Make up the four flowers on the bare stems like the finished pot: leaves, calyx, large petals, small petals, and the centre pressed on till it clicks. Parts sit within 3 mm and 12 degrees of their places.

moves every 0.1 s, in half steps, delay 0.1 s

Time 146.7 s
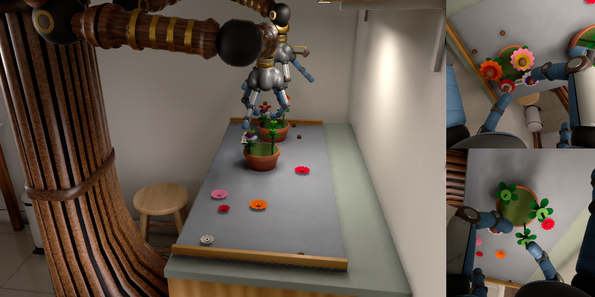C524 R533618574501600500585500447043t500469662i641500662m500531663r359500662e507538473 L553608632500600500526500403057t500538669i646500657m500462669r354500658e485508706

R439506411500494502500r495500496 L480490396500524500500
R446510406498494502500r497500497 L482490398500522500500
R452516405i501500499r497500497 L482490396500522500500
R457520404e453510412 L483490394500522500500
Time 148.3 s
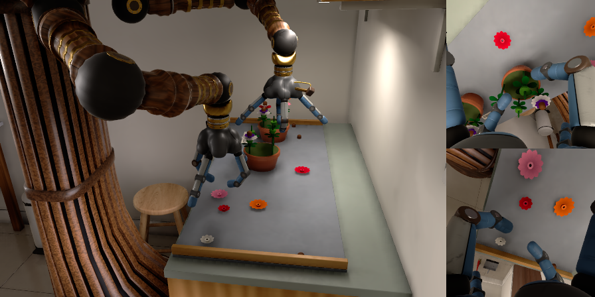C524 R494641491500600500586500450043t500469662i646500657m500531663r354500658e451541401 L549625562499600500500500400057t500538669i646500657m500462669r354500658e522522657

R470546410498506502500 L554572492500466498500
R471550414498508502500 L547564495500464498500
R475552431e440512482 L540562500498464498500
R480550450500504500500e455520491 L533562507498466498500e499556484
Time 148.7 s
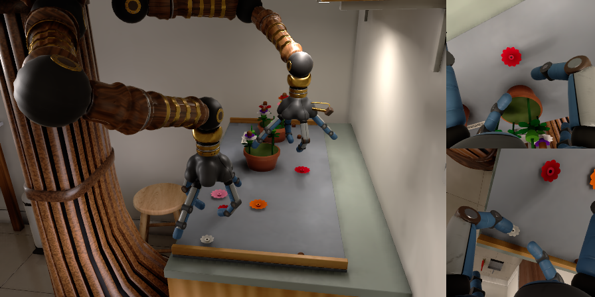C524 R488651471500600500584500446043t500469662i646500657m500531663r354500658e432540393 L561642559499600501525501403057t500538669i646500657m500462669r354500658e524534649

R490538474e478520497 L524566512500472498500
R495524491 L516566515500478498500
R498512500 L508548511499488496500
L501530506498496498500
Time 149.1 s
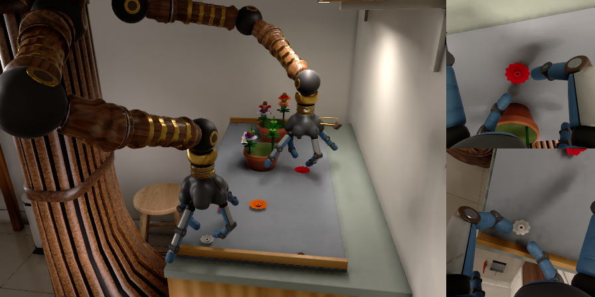C524 R485660464500600500583501445043t500469662i646500657m500531663r354500658e425544392 L567657561499600501546501411057t500538669i646500657m500462669r354500658e523545646

L497512504
L498500502500500498500
hold
L498498502
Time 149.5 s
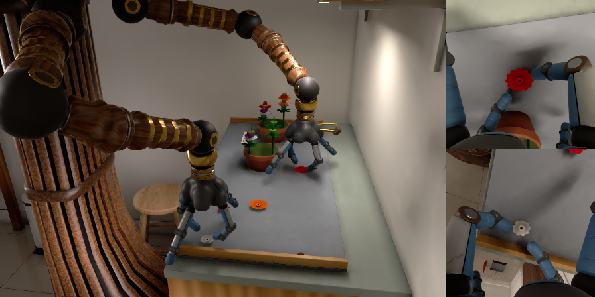C524 R485661464500600500583500445043t500469662i646500657m500531663r354500658e425544392 L567661561500600500548500412057t500538669i646500657m500462669r354500658e523547646

hold
hold
R499498504 L497498504
R499498506 L497500506
L499500506
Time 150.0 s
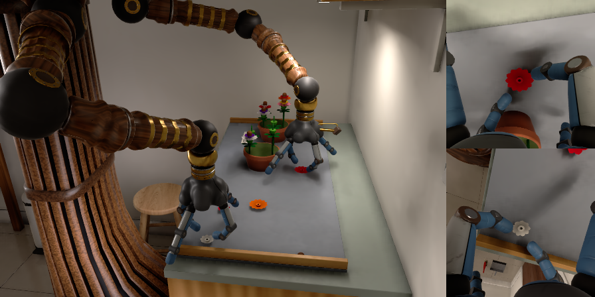C524 R485661464500600500583500445043t500469662i646500657m500531663r354500658e425545392 L567661561500600500548500412057t500538669i646500657m500462669r354500658e523547646

hold
hold
L497506504500496500500
L497514504500494500500
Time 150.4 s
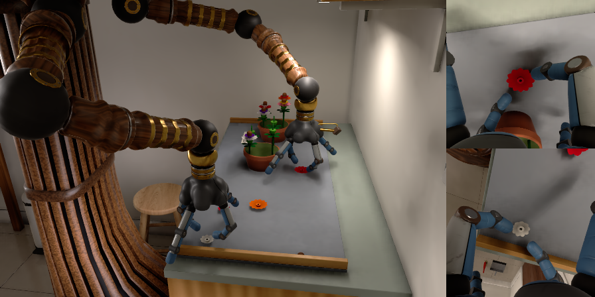C524 R485661464500600500583500445043t500469662i646500657m500531663r354500658e425545392 L567662562500600500549500413057t500538669i646500657m500462669r354500658e523547646

L498514502
L500512502
L498510502
L498506502
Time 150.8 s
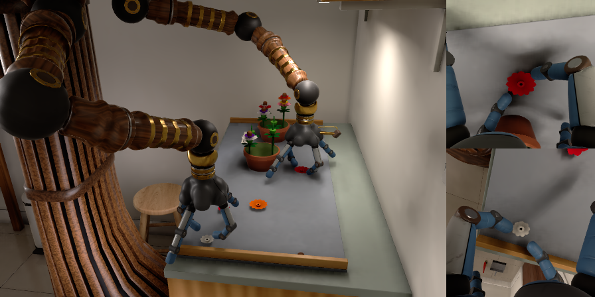C524 R485661464500600500583500445043t500469662i646500657m500531663r354500658e425545392 L567665562500600500550500413057t500538669i646500657m500462669r354500658e522549645

hold
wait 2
L498500502t500496495m500505494
L498502502t500494494
L498502502t500496495m500505496
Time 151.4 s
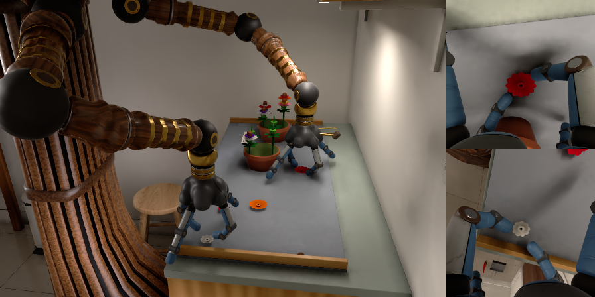C524 R485661464500600500583500445043t500469662i646500657m500531663r354500658e425545392 L567666562500600500550500413049t500534665i646500657m500466664r354500658e522550645

L498500502m500505499
hold
Lt500499500m500505500
Lt500501502i499500501m500502498r501500501
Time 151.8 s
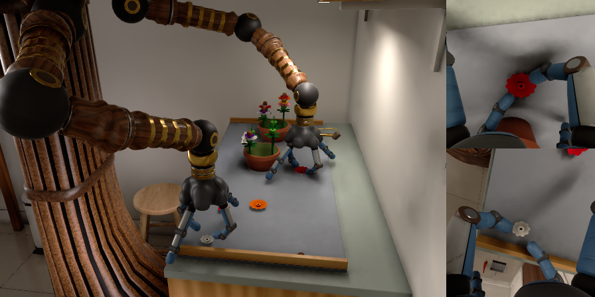C524 R485661464500600500583500445043t500469662i646500657m500531663r354500658e425545392 L567666562500600500550500413045t500533663i646500657m500469664r354500658e522550645

Lt500498501i496500504m500505497r506500505
Li492500507r508500506
Lt500496497i491500507m500505498r508500506
L498492502i492500506r508500506
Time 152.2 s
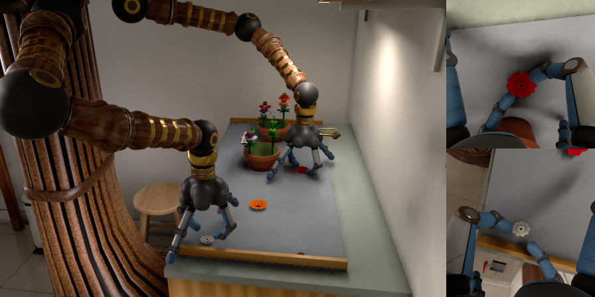C524 R485661464500600500583500445043t500469662i646500657m500531663r354500658e425545392 L567666562500600500550500413044t500534665i641500662m500470663r361500663e522550645

L498478502i494500505r508500505
L494454497500506500500i492500505r508500505
L487434492500514500500r507500505
L482428487500524500500
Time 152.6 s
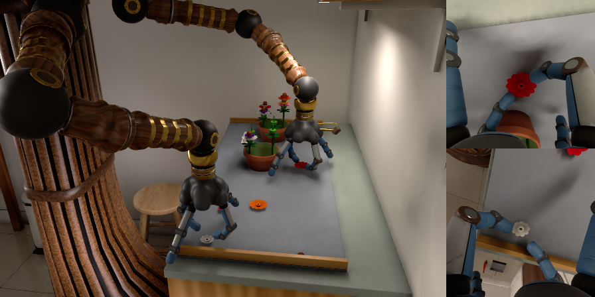C524 R485661464500600500583500445043t500469662i646500657m500531663r354500658e425545392 L566657561500600500545500411044t500534664i629500670m500470663r371500670e523544647

L479430482500532500500i495500503r506500504
L475438482500534502500i494500503r507500504
L468446483500534502500
L459440479500532502500i496500502
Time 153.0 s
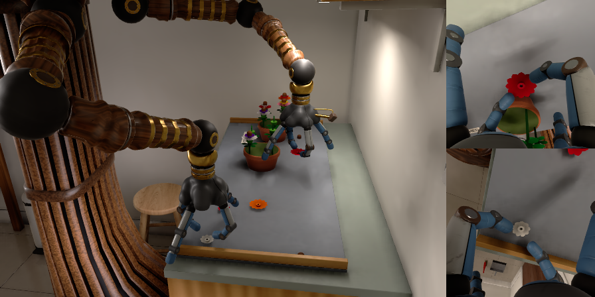C524 R485661464500600500583500445043t500469662i646500657m500531663r354500658e425545392 L560643556500600500521500402044t500534664i623500674m500470663r378500674e524535647

L449428476500526500500
L445426475500516500500
L449430478
L458430485500498502500
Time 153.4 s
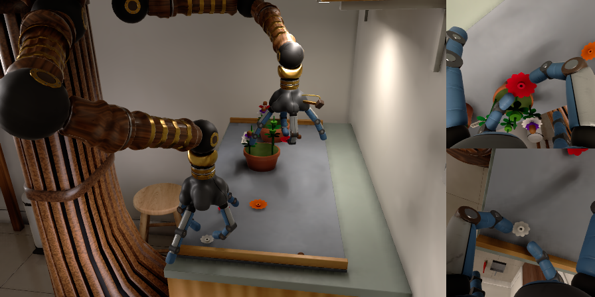C524 R485661464500600500583500445043t500469662i646500657m500531663r354500658e425545392 L549627551501600500508500400044t500534664i621500675m500470663r379500675e525525648

L467434493500492502500
L489450508500484502500
L506468525500478502500
L504478535500482502500
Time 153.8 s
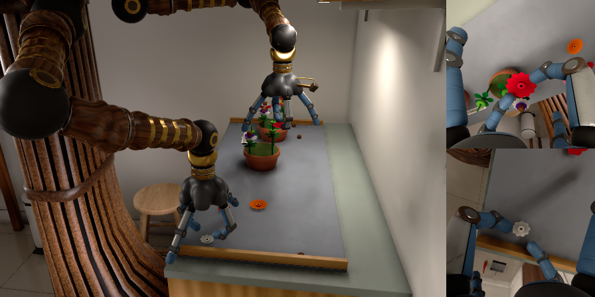C524 R485661464500600500583500445043t500469662i646500657m500531663r354500658e426545392 L546617551501600500516500401044t500534664i621500675m500470663r379500675e524519649

L493484543500488502500
L477490555500490500500
L463498565500490500500
L449506577500488500500
